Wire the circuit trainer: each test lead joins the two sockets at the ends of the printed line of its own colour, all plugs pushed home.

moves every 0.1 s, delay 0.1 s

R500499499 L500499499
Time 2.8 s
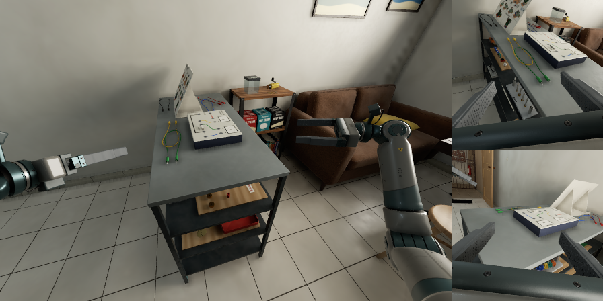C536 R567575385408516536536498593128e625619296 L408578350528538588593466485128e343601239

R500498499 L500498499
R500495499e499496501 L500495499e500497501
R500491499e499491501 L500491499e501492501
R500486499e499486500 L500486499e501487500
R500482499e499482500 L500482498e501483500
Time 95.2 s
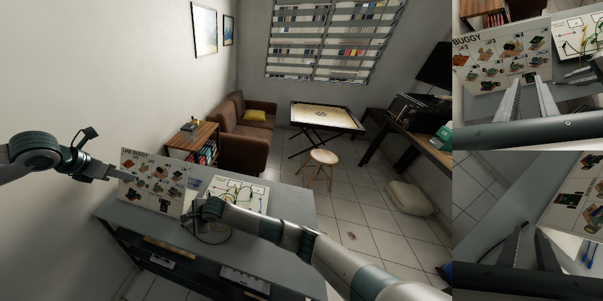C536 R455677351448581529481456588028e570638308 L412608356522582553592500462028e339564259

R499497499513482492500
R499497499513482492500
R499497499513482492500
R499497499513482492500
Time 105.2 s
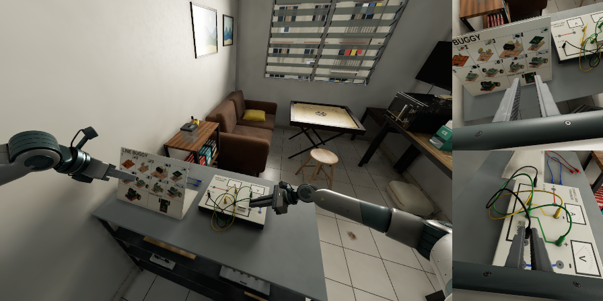C536 R530670371424560524530500595011e637606294 L411608356522582553592500462028e339564258

R501502498
R501505497
R500508498
R500508498
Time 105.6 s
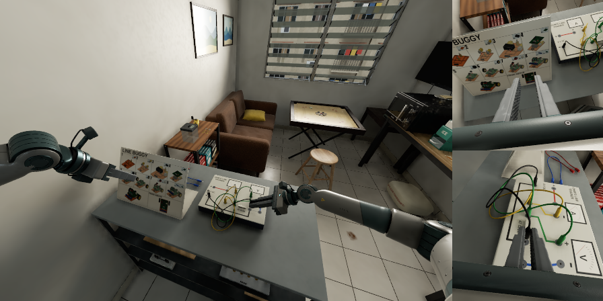C536 R530671370424560525531500595011e637606293 L411608356522582553592500462028e339564258

R500508499
R500507499
hold
hold
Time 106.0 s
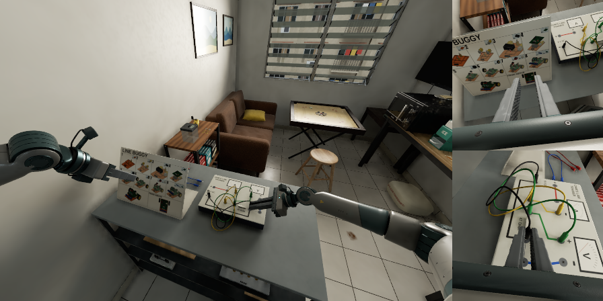C536 R530673370424560525531500595011e636608293 L411608356522582553592500462028e339564258

hold
hold
R500505498
R500508498
R500511498
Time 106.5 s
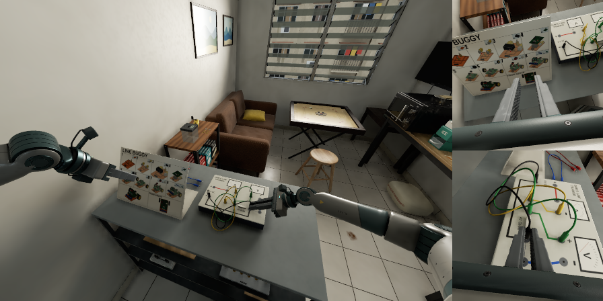C536 R530674370424560525531500595011e636608293 L411608356522582553592500462028e339564259

R500512498
R501514497
R501516497
hold
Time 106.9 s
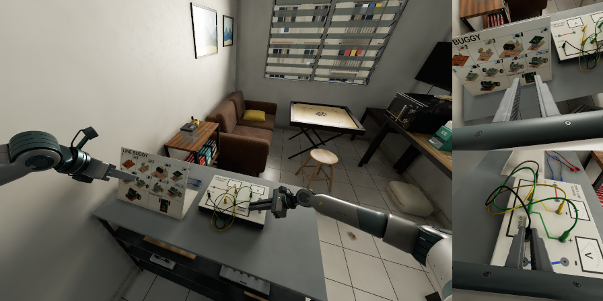C536 R530676371423558526531499595012e635610293 L411608356522582553592500462028e339564259

hold
R502513496
hold
hold
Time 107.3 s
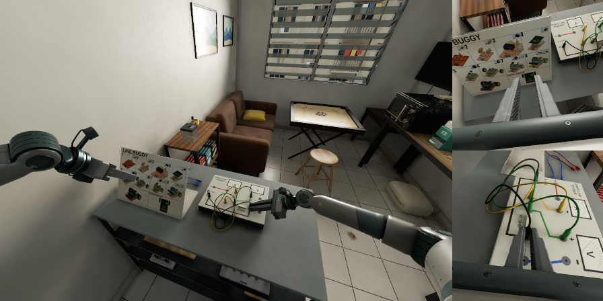C536 R530677371423558526531499595011e635611293 L412608356522582553592500462028e339564259

R501504497499500499500
R501500498500500500513
R501499498
hold
R501497499
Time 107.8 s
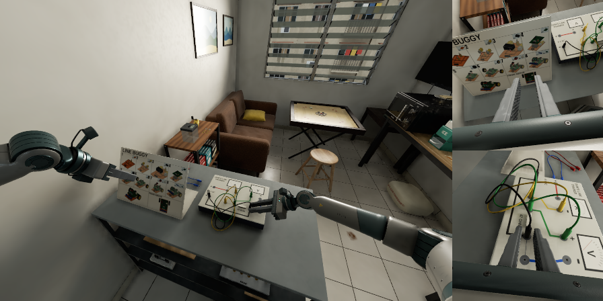C536 R530677370422558526531499595024e635611291 L411608356522582553592500462028e339564259

hold
L500499498
hold
hold
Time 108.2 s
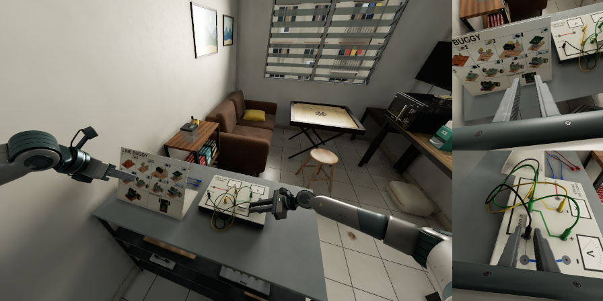C536 R530676370423558526531499595024e635610292 L411608356522582553592500462028e339564258

hold
hold
R499500499
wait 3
R511489495500500500504
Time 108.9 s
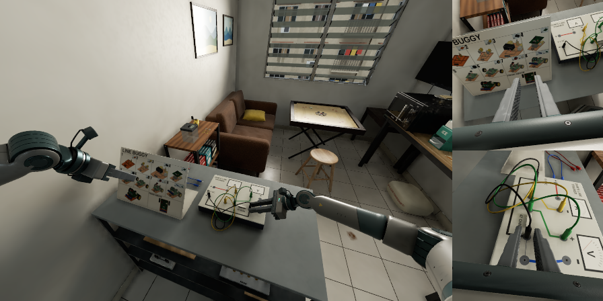C536 R530677370423558526531499595024e635611292 L411608355522582553592500462028e339564258

R522477491e519480492
R530461489499500497500
R530450488498500494500
R527441490496500490500
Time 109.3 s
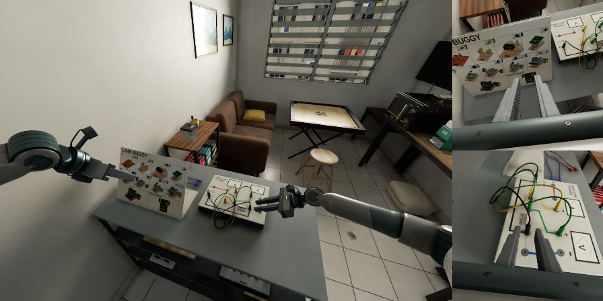C536 R537668368424560526531499595028e641604289 L411608355522582553592500462028e338564258

R524440491495500487500
R524444492495500487500
R523454492496500489500
R517471493
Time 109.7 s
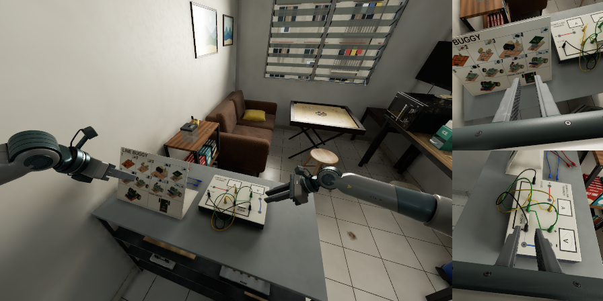C536 R546648365434571523532499595028e649588289 L411608356522582553592500462028e339564258

R509486495498500497500
hold
hold
hold
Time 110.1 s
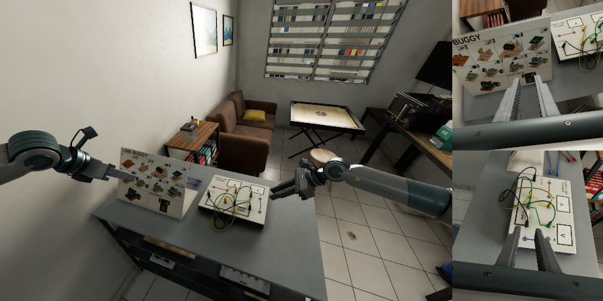C536 R549643363437575521532500595028e650583288 L411608356522582553592500462028e338564259

hold
B499496502
B496490504
R501499499 B493483507
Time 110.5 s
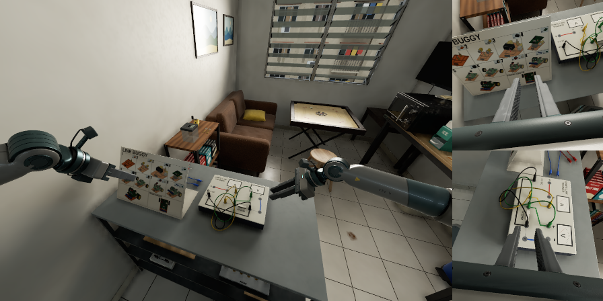C536 R550643363437575521532500595028e651583288 L412608355522582553592500462028e339564259

B490476510
B487468513
B484462516
B483457518
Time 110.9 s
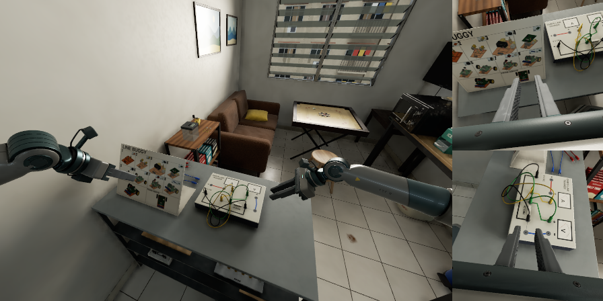C536 R550643363437575521532500595028e651583288 L412608355522582553592500462028e339564258

B481452520
B479447522
B478443524
B477439525
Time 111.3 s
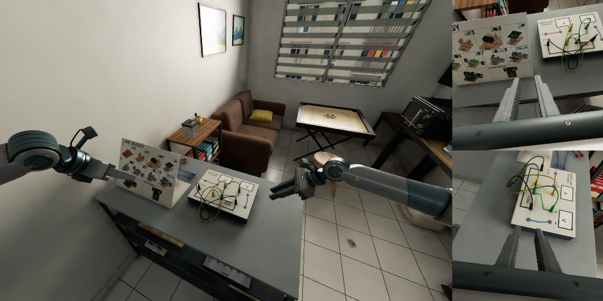C536 R549643363437575521532500595028e648583288 L412608355522582553592500462028e336564261

B476437526
B475435527
B474434527
B474434527
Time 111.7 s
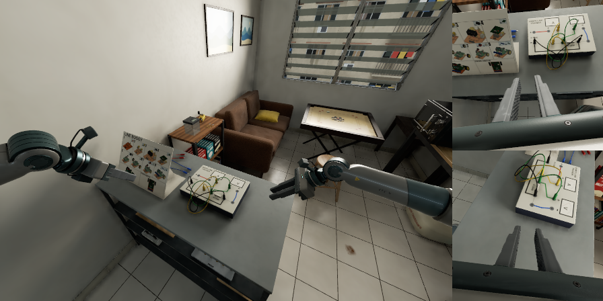C536 R549643364437575521532500595028e650583288 L411608356522582553592500462028e339564258

B475435527
B476436527
B476438526
B477441525
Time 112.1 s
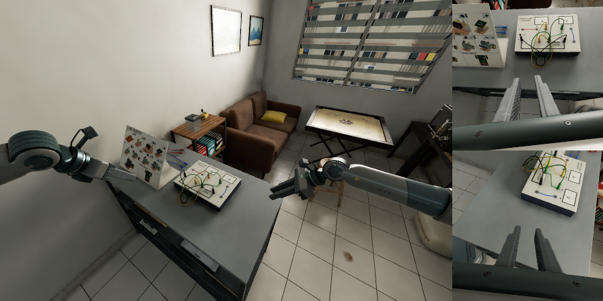C536 R549643364437574521532500595028e650583289 L411608356522582553592500462028e338564259

B478445523
B480449521
B482454519
B484460517
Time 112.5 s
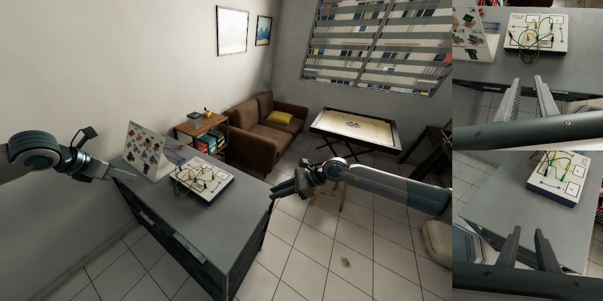C536 R549643364437574521532500595028e650583289 L411607356522582553592500462028e338564259

B486466514
B489473511
B492480509
B495487506
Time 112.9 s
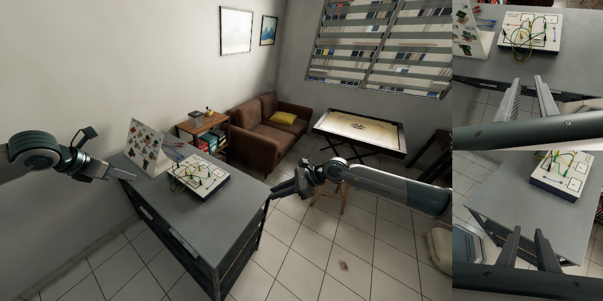C536 R549643364436574521532500595028e648583289 L411607356522582553592500462028e337564260

B497493503
hold
hold
hold
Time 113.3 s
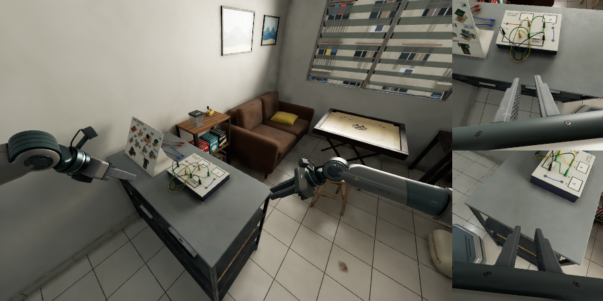C536 R549643364437574521532500595028e650583289 L411608356522582553592500462028e338564258

hold
hold
hold
B500499501
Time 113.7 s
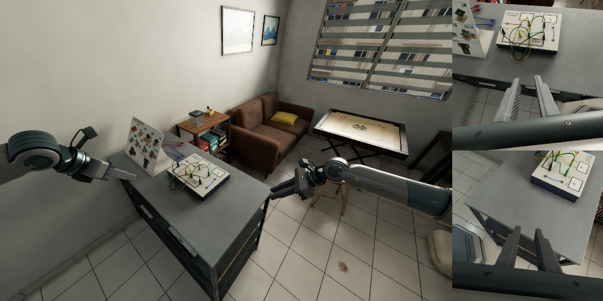C536 R549643364437575521532500595028e650583288 L411608355522582553592500462028e338564258

B500496503
B500491506
B500487510
B501483513
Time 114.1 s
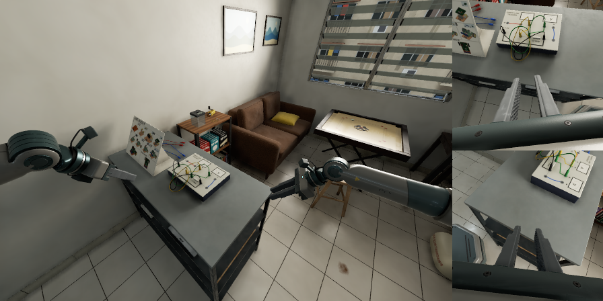C536 R549643364437575521532500595028e651583288 L412608356522582553592500462028e339564259

B501479515
B501475518
B501471522
B501467525
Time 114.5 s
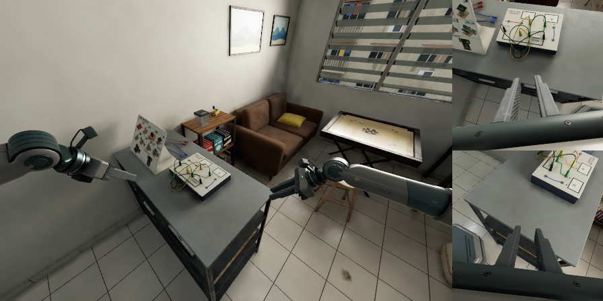C536 R549643364437575521532500595028e650583287 L412608356522582553592500462028e338564260

B501464527
B501461529
B502457532
B502453535
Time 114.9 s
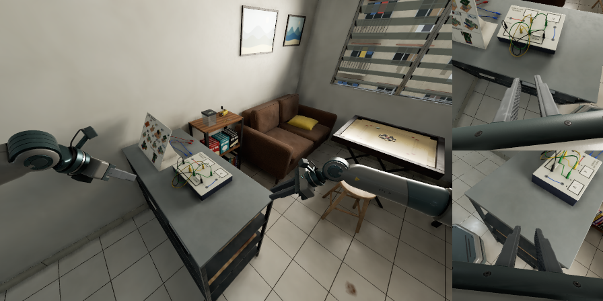C536 R549643364437575521532500595028e649583286 L412608356522582553592500462028e337564260

B502450537
B502447539
B503444541
B503442543
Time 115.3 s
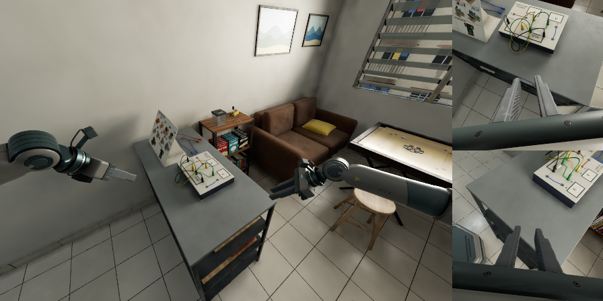C536 R549643364437575521532500595028e651583289 L412608356522582553592500462028e339564259

B503440545
B504437547
B504434549
B504433550
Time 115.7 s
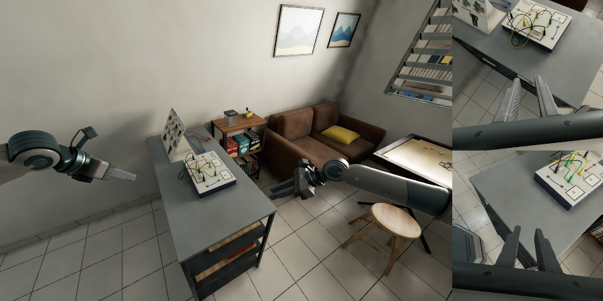C536 R549643364437575521532500595028e651583289 L412608356522582553592500462028e339564259

B504431551
B504429553
B504428554
B505428554
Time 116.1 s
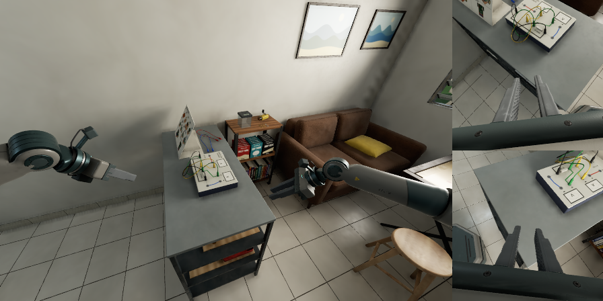C536 R549643364437575521532500595028e648583285 L411608356522582553592500462028e336564262

B505426555
B505425556
B505425556
B505425556
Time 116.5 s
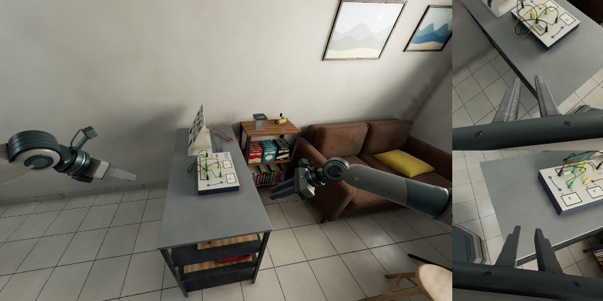C536 R549643364437575521532500595028e648583285 L411608356522582553592500462028e335564262

B505425556
B505425556
B504426555
B504426555
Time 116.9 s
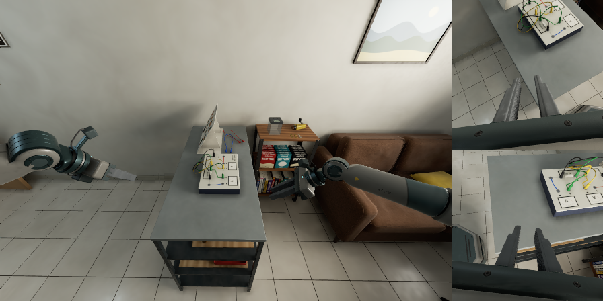C536 R549643364437575521532500595028e648583285 L411608356522582553592500462028e335564262

B505427554
B505428554
B504430553
B504431552
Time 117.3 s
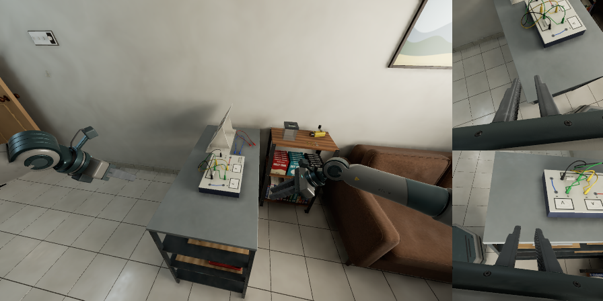C536 R549643364437574521532500595028e650583289 L411608356522582553592500462028e338564259

B504433550
B504435548
B503437547
B503439545
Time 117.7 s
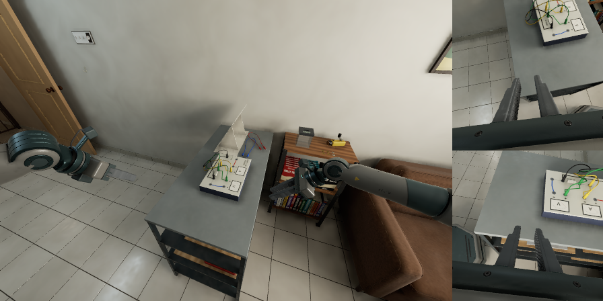C536 R549643364437574521532500595028e650583289 L411608356522582553592500462028e338564259

B503442543
B503445541
B503447540
B502450537
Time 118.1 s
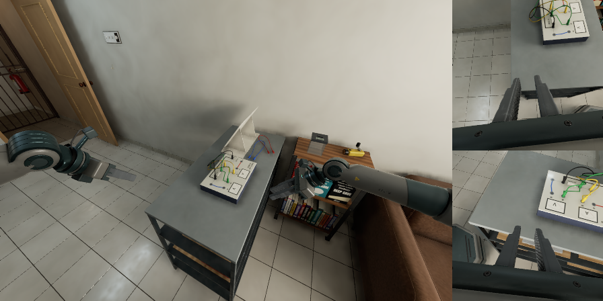C536 R549643364437574521532500595028e650583289 L411608356522582553592500462028e338564259

B502454535
B502457532
B502460530
B501464527
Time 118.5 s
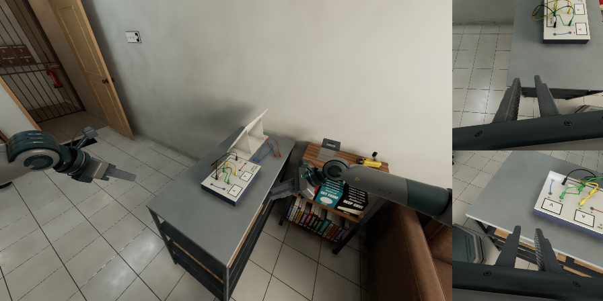C536 R549643364437574521532500595028e648583287 L411608356522582553592500462028e336564260

B501468524
B501472521
B501475518
B500479515
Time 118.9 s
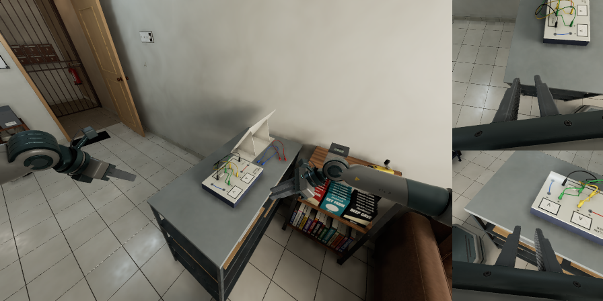C536 R549643364437574521532500595028e649583287 L411608356522582553592500462028e337564259

B500483513
B500488510
B500491506
B500495503
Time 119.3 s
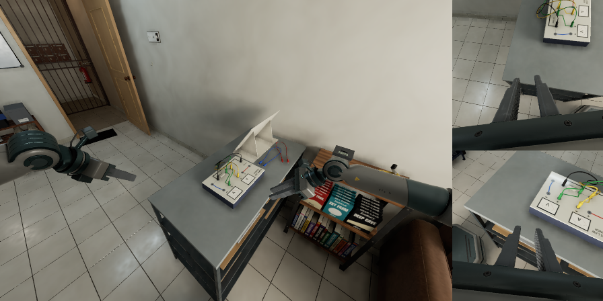C536 R549643364437574521532500595028e650583288 L411608355522582553592500462028e338564258

hold
hold
hold
B501498501
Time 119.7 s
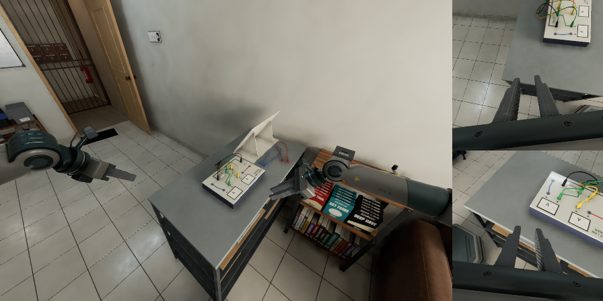C536 R549643364437575521532500595028e650583288 L411608356522582553592500462028e339564258

B503493503
B507487506
B512479510
B516472513
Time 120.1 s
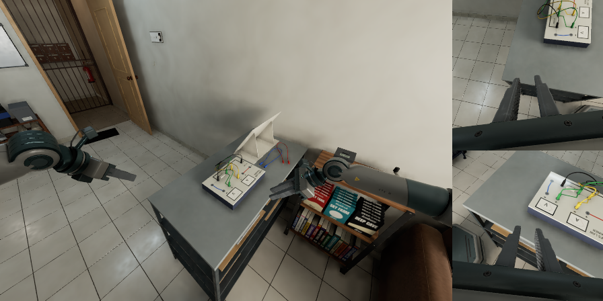C536 R549642364437575521532500595028e650583288 L412608356522582553592500462028e339564259

B519466516
B522461519
B525455522
B528451524
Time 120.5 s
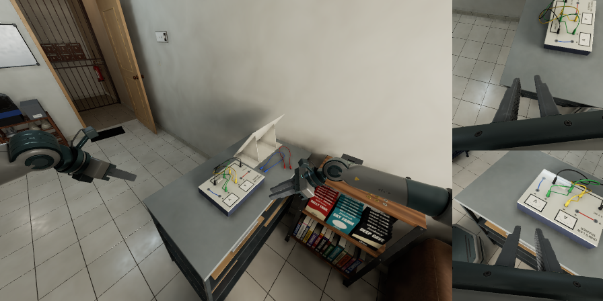C536 R549643364437575521532500595028e651583289 L412608356522582553592500462028e339564259

B530447525
B532444527
B534441528
B535440529
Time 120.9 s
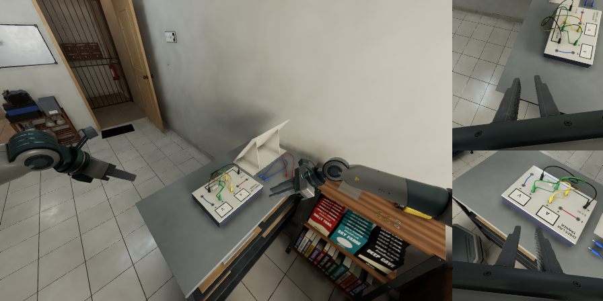C536 R549643364437575521532500595028e650583289 L411608356522582553592500462028e339564259

B535439529
B535439530
B535440529
B534441528
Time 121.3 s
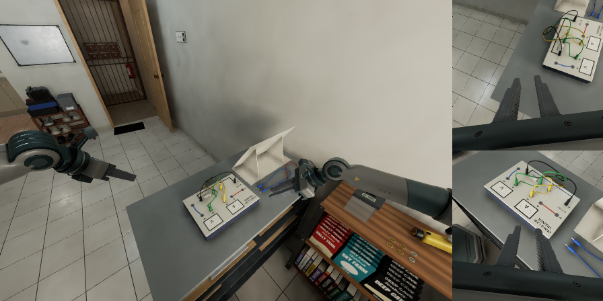C536 R549643364437574521532500595028e650583289 L411608356522582553592500462028e338564259

B532444527
B531447526
B528451524
B525455522
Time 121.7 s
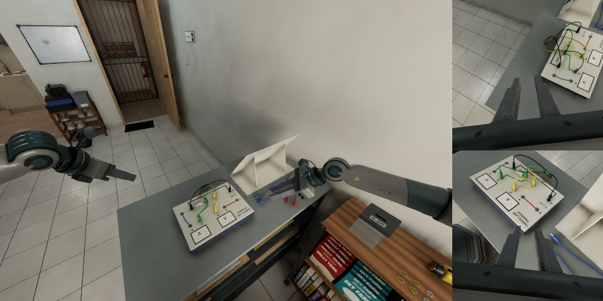C536 R549643363437574521532500595028e650583288 L411608355522582553592500462028e338564258

B522460519
B519466516
B516473513
B512479510
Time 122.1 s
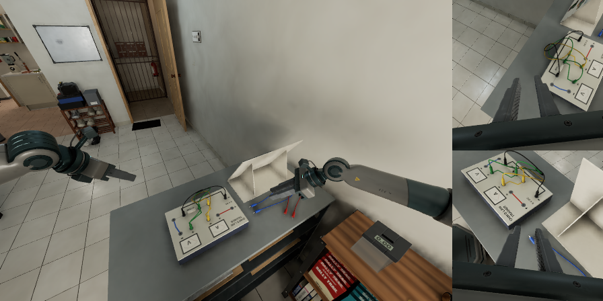C536 R549643363436574521532500595028e649583288 L411607355522582553592500462028e337564258

B508486507
B504493504
hold
hold
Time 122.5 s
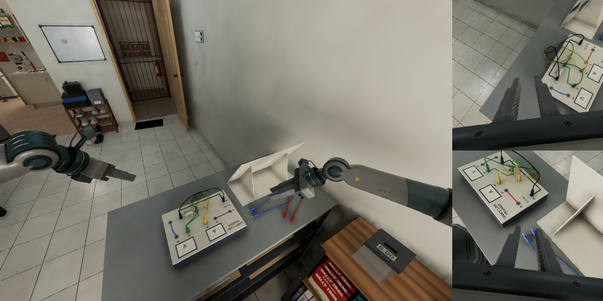C536 R549643363437574521532500595028e650583288 L411608355522582553592500462028e338564258

hold
hold
hold
hold
